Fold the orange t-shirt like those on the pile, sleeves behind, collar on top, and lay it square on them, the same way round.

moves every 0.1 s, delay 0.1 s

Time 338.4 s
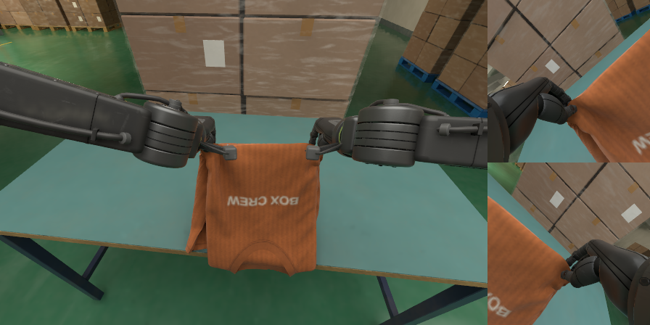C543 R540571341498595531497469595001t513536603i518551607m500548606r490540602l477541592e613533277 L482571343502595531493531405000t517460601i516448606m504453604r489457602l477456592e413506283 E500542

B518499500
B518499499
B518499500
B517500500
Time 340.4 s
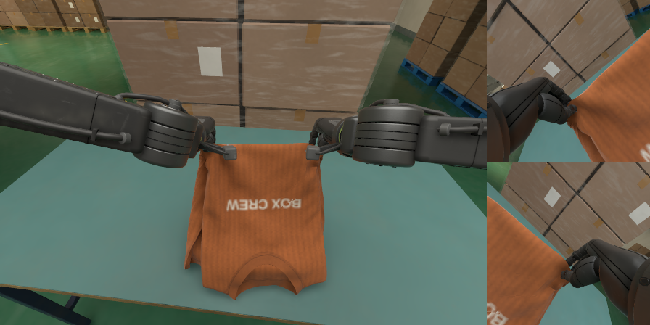C543 R540571341499595531497469595001t513536603i518551607m500548606r490540603l477541592e613533278 L482571343502595531493531405000t517460601i516448606m504453604r489457602l477456592e414506284 E500542

B508499500
B508500500
B507500500
B506500500
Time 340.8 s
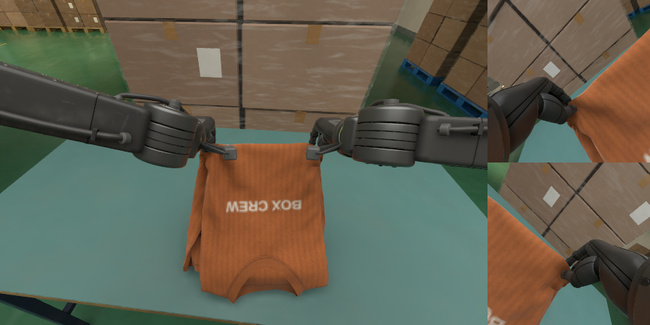C543 R540571341498595531497469595001t513536603i518551607m500548606r490540603l477541592e613533278 L482571343502595531493531405000t517460601i516448606m504453604r489457602l477456592e413506284 E500542

B505500500
B505500500
B504500500
hold
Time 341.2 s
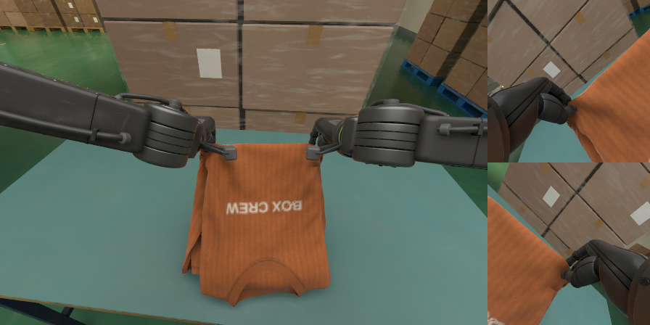C543 R540571341499595531497469595001t513536603i518551607m500548606r490540603l477541592e613533278 L482571343502595531493531405000t517460601i516448606m504453604r489457602l477456592e414506284 E500542

B502500500
hold
hold
hold
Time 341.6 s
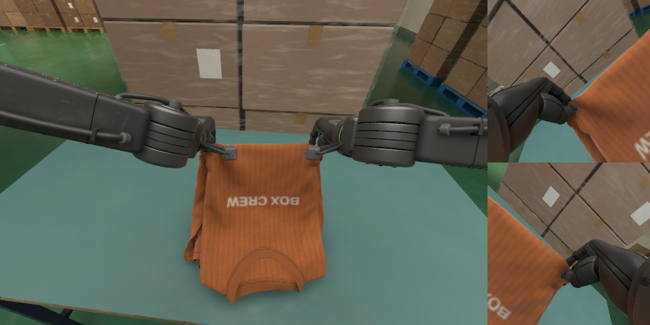C543 R540571341499595531497469595001t513536603i518551607m500548606r490540603l477541592e613533278 L482571343502595531493531405000t517460601i516448606m504453604r489457602l477456592e414506284 E500542

hold
hold
E500504
E496520
E491542
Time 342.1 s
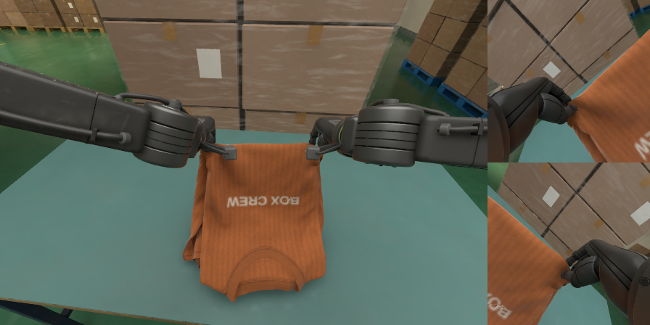C543 R540571341499595531497469595001t513536603i518551607m500548606r490540603l477541592e613533278 L482571343502595531493531405000t517460601i516448606m504453604r489457602l477456592e414506284 E500542

E487555
E489547
hold
hold
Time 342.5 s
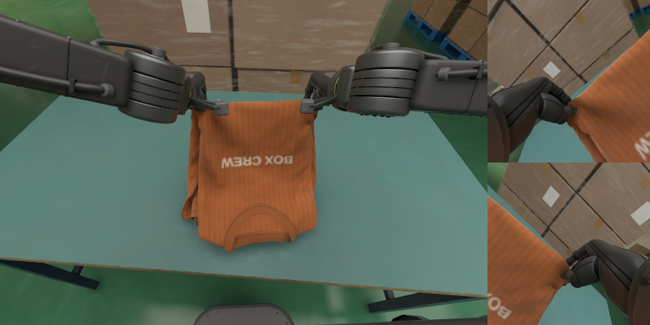C553 R536567345497595531493469595001t513536603i518551607m500548606r490540603l477541592e611530286 L478568344501595531497531405000t517460601i516448606m504453604r489457602l477456592e411502283 E498553

hold
hold
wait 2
R500503503499500500500 L499503503499500500500
R499507507498500500500 L499507507498500500500
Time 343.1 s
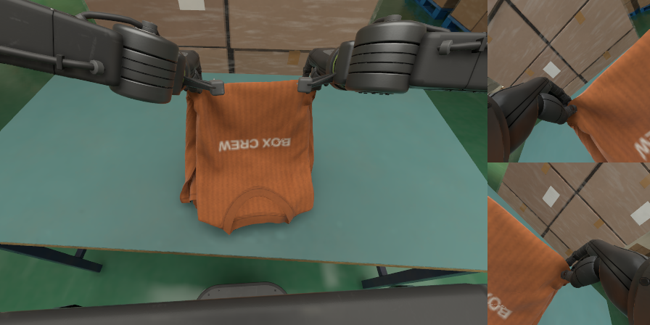C556 R535567346497595531492469595001t513536603i518551607m500548606r490540603l477541592e611529287 L477567345501595531498531405000t517460601i516448606m504453604r489457602l477456592e411501283 E497555

R499514514496500500500 L499514514496500500500
R499518518494500499500 L499518519494500500500
R499521521493500499500 L499521522493500500500e504517517
R499521521493500499500 L498521522493500500500e501522518
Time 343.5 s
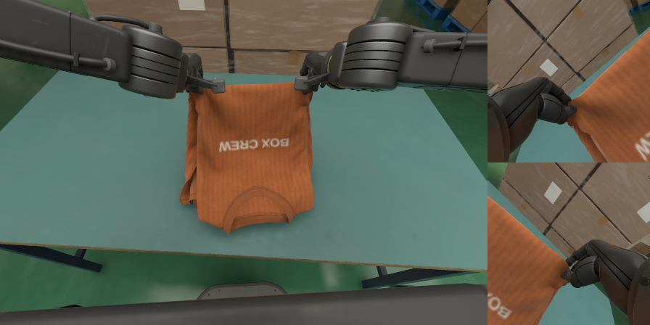C556 R534571351497596527492473596001t513536603i518551607m500548606r490540602l477541592e609530290 L477571349501596527498527404000t517460601i516448606m504453604r489457602l477456592e412504286 E497555

R498521521494500500500 L498521521494500500500
R498521520494500500500 L498521521494500500500
R499522520494500499500i498474488 L498522521494500500500
R499523520494500499500 L499522521493500500500
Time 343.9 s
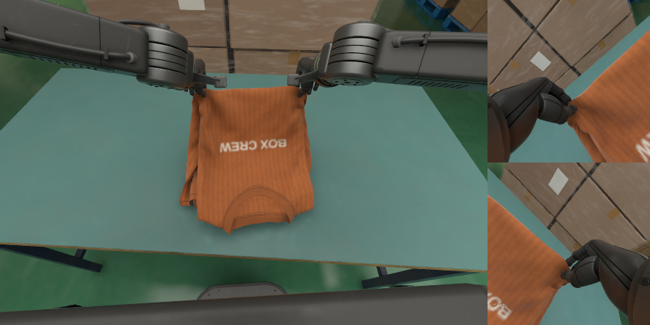C556 R534579358498598518492482598001t513536603i518551607m500548606r490540602l477541592e606532294 L476579357500598518498518402000t517460601i516448606m504453604r489457602l477456592e413511292 E497555

R499523520494500499500e487505513 L498523521493500500500
R499523519494500500500 L498523520494500500500e508521515
R499522519493500500500 L498523520494500499500e506526516
R499523519493500500500r500499500 L498523520494499499500e507526515
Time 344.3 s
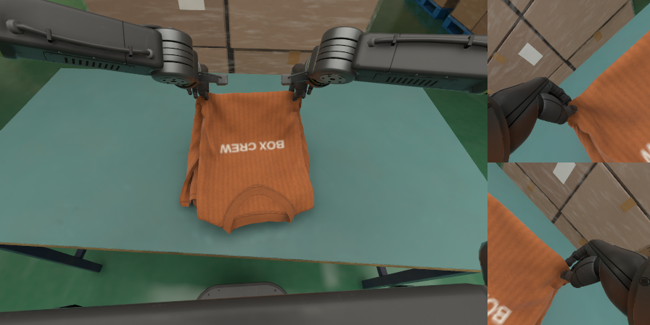C556 R534587365499599510491490599001t513535603i518550607m500548606r490540602l477541592e601534298 L476587364500600510497510401000t517460601i516448606m504453604r489457602l477456592e416516297 E497555

R498523519494500499500 L499523520493500500500
R498523518494500499500 L499523520493500500500
R499523517494500499500 L499523520494500500500
R499524517493500500500 L499524518494500500500
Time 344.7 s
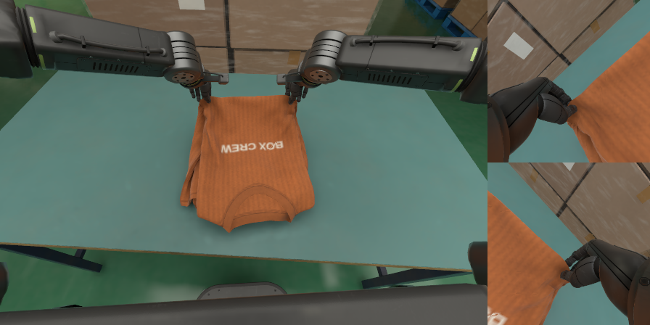C556 R533595371500600501491499600001t514535603i518550607m500548606r490539603l477541592e596537303 L475595371500600501498501400000t517460601i516448606m504453604r489457602l477456592e420524302 E497555

R499525516493500500500 L499525517494500500500
R499526516493500499500 L499526516493500500500
R499526515493500499500 L499527515492500500500
R499526513493500499500e479513511 L499527513492500500500
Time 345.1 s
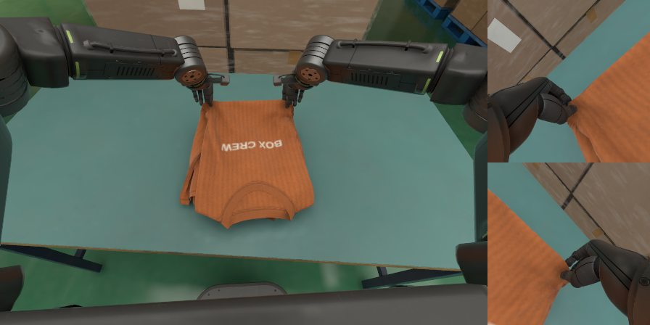C556 R533604377500600492491508599001t514535604i518550607m500547606r490539603l477541592e590542307 L475604377500600492498492400000t517460601i516448606m504453604r489457602l477456592e425532306 E497555

R499523510494500500500e480510510 L499523510494500500500
R499518507495500500500e484510508 L499518507496499500500e514518506
R499510503 L500510504e511510504
L500504501
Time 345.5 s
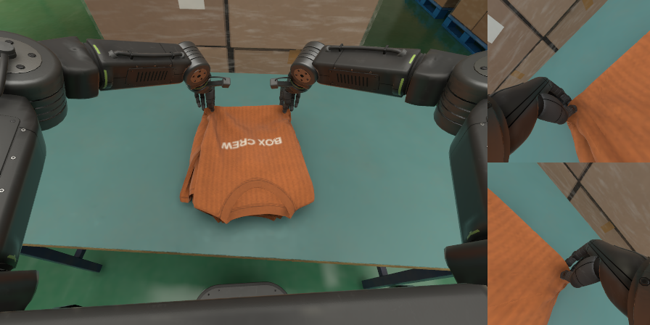C556 R533612381501599484491516598001t514535604i518550607m500547606r490539603l477541592e584545310 L475612381500599484498484401000t517460601i516448606m504453604r489457602l477456592e430540309 E497555

R500501499 L500501499500500500500
hold
hold
hold
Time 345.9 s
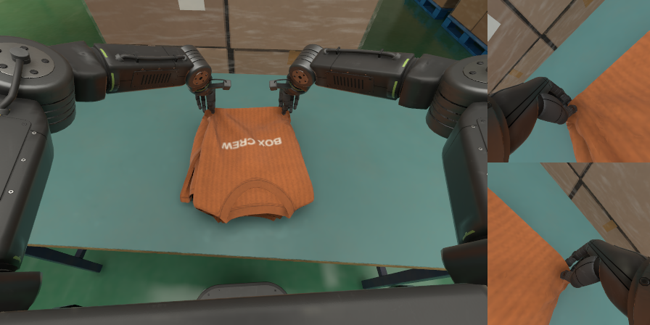C556 R533614382501598483491517598001t514535604i518550607m500547606r490539603l477541592e583547311 L475614382500599483498483402000t517460601i516448606m504453604r489457602l477456592e431541309 E497555

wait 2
R500501500500501499500 L499501501
R500503502499501499500 L499503502499500500500
R500506505 L499505505498500500500
R499508506498500499500 L499507506498500501500
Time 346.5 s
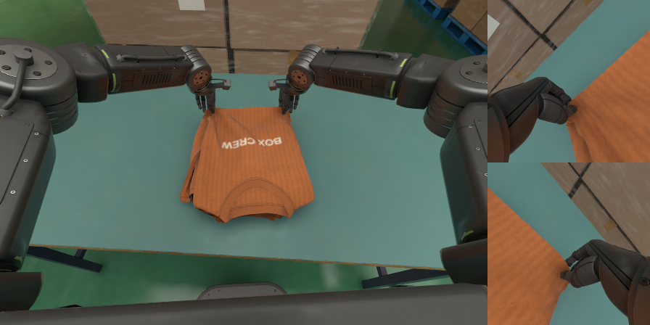C556 R533615383502598482492518598001t514535604i518550607m500547606r490539603l477541592e582547311 L475615383500598482498482402000t517460601i516448606m504453604r489457602l477456592e431542310 E497555

R500507506498500499500 L499507506498500501500
R500506505 L499506504m500508496
R500505503499500500500 L500504502499500500500
hold
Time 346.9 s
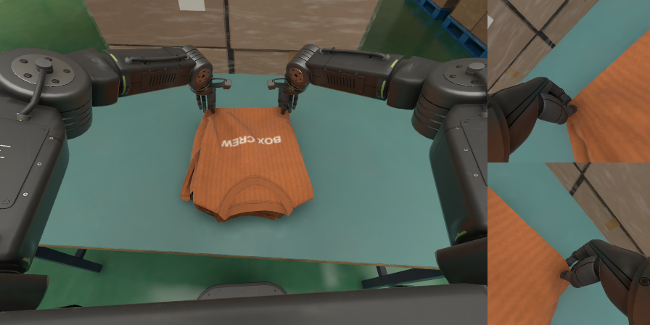C556 R533617385502598480492520598002t514535603i518551607m500548606r490539603l477541592e579549313 L475617385499598480498480402000t517460601i516448606m503452604r489457602l477456592e434545311 E497555

Rt505534479
hold
Rm504486493
hold
Rt504532481i498475488m504487493 L499502501t500475484
R500504502t502521489i498482492m503491495r500503500l499503500 L499502502t498485492i501518493m501505498r500498500l500498500
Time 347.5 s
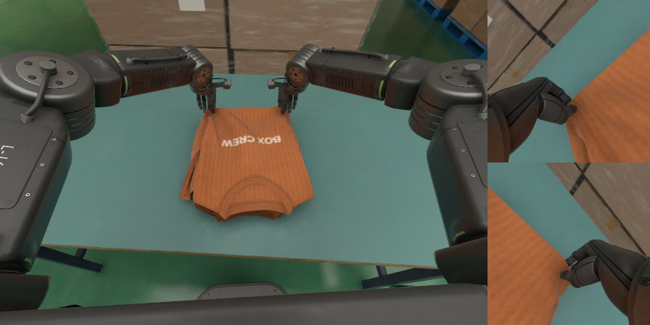C556 R533617385502598479492521597002t514535604i518551607m501548607r490539603l477541592e578550314 L475617385499598479498479402000t517460601i516448606m503452604r489457602l477456592e435546311 E497555

R500504503t500504498i499493497m502498497r500510501l499505500 L499502503t496503501i501507498m500499500r500494500l500495500
R500504504t499494501i500500498m500502498r500514501l500510500 L500502504t495511503i501502499m500497501r500492500l500494500
R500503504t499495501i501499499r500507500l500509500 L500502504t494513503i500500499m500496501r500493500l500494500
R500503503t499492501i501502499m500504499r500506499l500505500 L500502503t494513501i501498499m500495500r500495500l500493500
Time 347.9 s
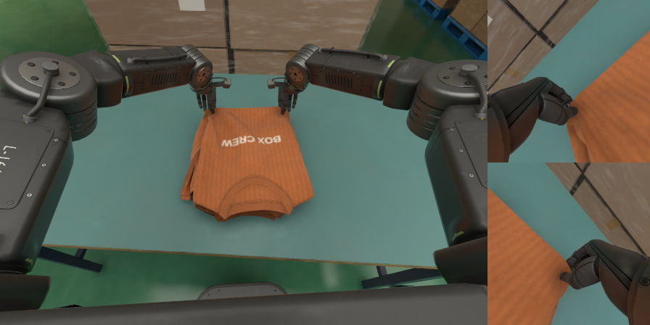C556 R533617386502598479492521597006t514531604i517551606m503550606r490548603l477547592e578550314 L475617386499598479498479402003t516465603i517449606m503450605r489452602l477452592e436547311 E497555

R500502502t499494500i501502499l500505500 L499501502t496511501m500497500
R500502501t499492500i501505499m500505500r500505499l500506500 L499501502t496511500i500496500m500496500r500496500l500495500
R500502502i500504500 L499500502t497510500i500496500m500497500r500496500l500496500
R500502502t499492500i500505501m500504501r500505500l500506499 L500500502t498509500i500495501m500496500r500495500l500495500
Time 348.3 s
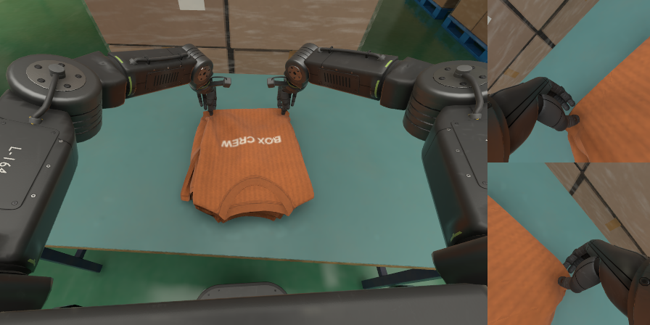C556 R533617387502598479492521597017t513524604i518553605m503554605r490554602l477555592e577550313 L475617387499598479498479402018t512477604i518447605m503446605r489447602l477444592e437547311 E497555

R500502502t499492499i499504500m500504500r500505500l500505500 L500500502t499508500i500496500m500496500r500495500l500495500
R500501502t499492499i500504500m500504500r500505500l500505500 L500500502500500500500t500507500i500496500m500496500r500495500l500496500
R500501501t499493500m500503500 L500500502l500497500
Lt501502500
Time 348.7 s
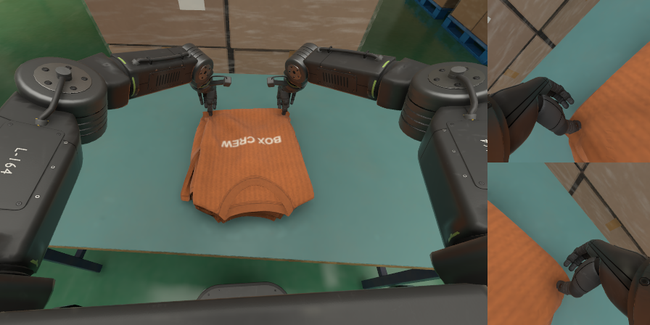C556 R533618388502598479492521597030t512517603i518559605m503559605r489560602l477562592e575551313 L475618388499598479498479402032t511486604i518441605m503441605r489440602l477439592e438549311 E497555

R500500499t500498501 Lt501500500
Rt500500501 Lt501498500
Rt500501501 Lt501497500
Rt500501500 Lt501496500
Rt500502500 Lt501496500
Lt501496500
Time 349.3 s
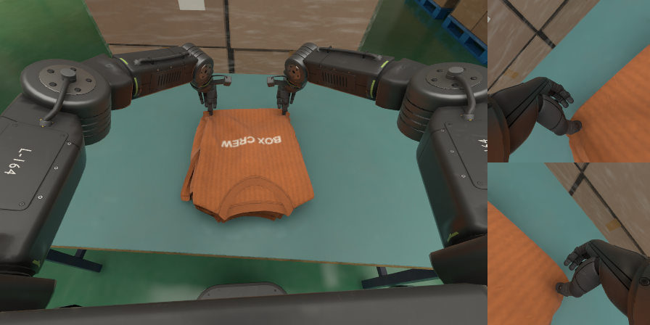C556 R533618389502598479492521597033t512515604i518560605m503560605r489561602l477563592e575551314 L475618389499598479498479402033t512485604i518440605m503440605r489439602l477437592e439549311 E497555

Rt500502500 Lt501496500
Rt500503500 L500500498
Lt501497500
Rt500504500
Rt501504500
Lt501498500
Rt501504500
hold
Rt501505500
Lt501499500
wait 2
R500499500t501505499 L500499499t501500500
R500492499502500500500 L500491498501499500500
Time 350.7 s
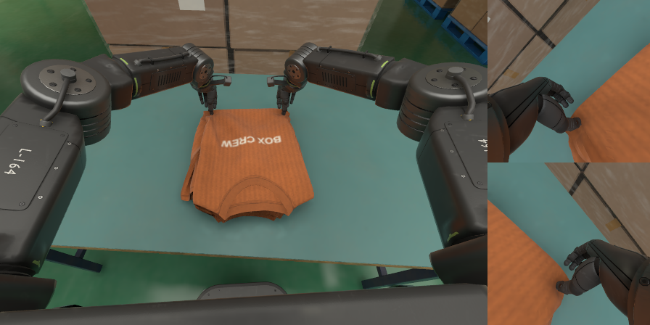C556 R533618389502598479492521597031t512517605i518560605m503560605r489561602l477563592e575551314 L475618389499598479498479402029t513481604i518440605m503440605r489439602l477437592e439549311 E497555

R501483498503500500500t501505499 L499482496503499500500
R502472495506499501500 L497471492505500499500
R503465492507498501500t499500500 L495464488507503499500t499500500e474470493
R507464488507495502500t499497500e525480490 L490463483507508499500e468468489
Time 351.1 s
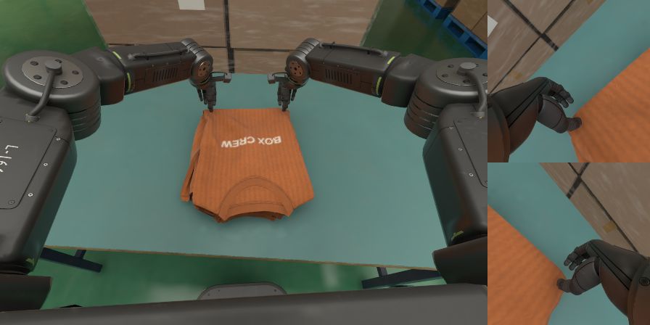C556 R533613388502598482492518598026t513521604i518560605m503560605r489561602l477563592e578548312 L475613388500598482499482402029t514481605i518440605m503440605r489439602l477437592e436545310 E497555

R511469485506491502500 L484467480507514498500t499501500
R516474482506488502500 L476472476506519498500
R520478480506487501500 L470475472506521498500
R522481477506487501500 L465478469505521498500
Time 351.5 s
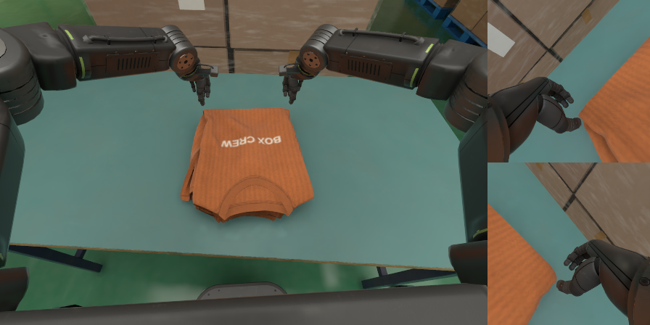C556 R537602385501600491483509598029t512519604i518560605m503560605r489561602l477563592e588542308 L470602382499600491485491402030t513482604i518440605m503440605r489439602l477437592e422534305 E497555

R523484475506487501500 L464482467505521498500
R522488474505486502500 L466487466505521498500
R521492474504486502500 L469492466505521498500e456506467
R520495475503486502500 L472497467505521497500e460508466
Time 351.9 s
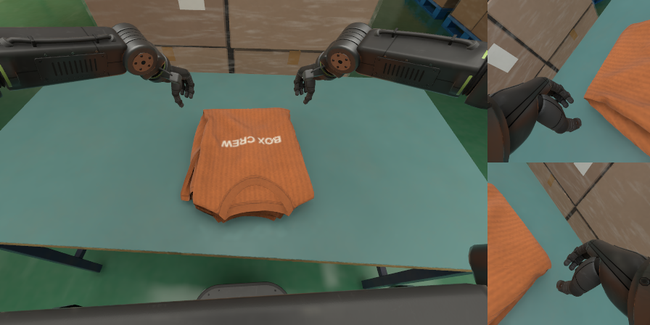C556 R544596377501600499468501595029t512518604i518560605m503560605r489561602l477563592e602541299 L458595372500600498461498408030t513482604i518440605m503440605r489439602l477437592e403532295 E497555

R519497475503486502500 L474500466504521496500
R518498475502485502500 L476503465504521496500
R517498474502485502500 L477504464504521495500
R516498473502485502500 L478506463504521495500
